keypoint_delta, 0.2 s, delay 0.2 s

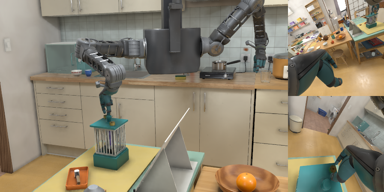R -189 397 1357, 1 100 1, -47 0 88, 19, tips 15 23 124, 15 70 125, 6 43 74, -10 40 66. L 707 312 1916, -17 98 1, 9 0 100, 23, tips 15 -20 124, 15 -73 125, 7 -43 74, -10 -40 66. Base. Camera 644, -1 23 97, 100 3 0

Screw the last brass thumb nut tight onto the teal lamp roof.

R499502501519499529478499470t500500500i500500500m500500500r500500500 L500500501500500504499500495t500500500i500500499m500500500r499500500
